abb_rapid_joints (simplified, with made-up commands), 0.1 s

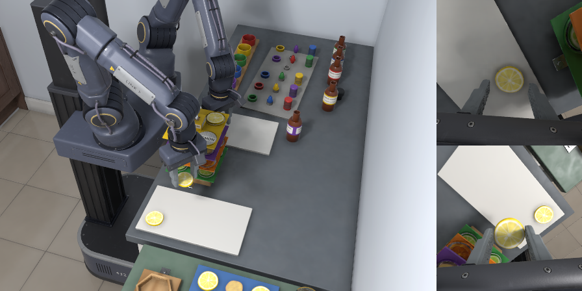R joints -24 5 -41 114 -19 57 32, 351 -340 996, 0 0 -100, -63 -78 0, 46. L joints -43 40 -8 112 -17 41 15, 351 -10 901, 0 0 -100, -58 -81 0, 57. Torso joints 517. Camera 642 -1069 1876, -19 69 -70, 96 28 2
T_ROB_R: MoveAbsJ [-23.7,5.4,-40.8,114.0,-18.9,57.5,31.9], v10, fine, tool0;
T_ROB_R: g_MoveTo 46.0;
T_ROB_L: MoveAbsJ [-42.9,40.4,-7.5,112.3,-17.1,40.9,15.2], v10, fine, tool0;
T_ROB_L: g_MoveTo 56.7;
Set_torso [517.1];

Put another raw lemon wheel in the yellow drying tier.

T_ROB_R: MoveAbsJ [-29.0,2.3,-37.0,110.6,-20.4,66.3,39.2], v300, fine, tool0;
T_ROB_R: g_MoveTo 44.0;
T_ROB_L: MoveAbsJ [-42.8,40.4,-7.5,112.5,-17.1,40.7,15.1], v10, fine, tool0;
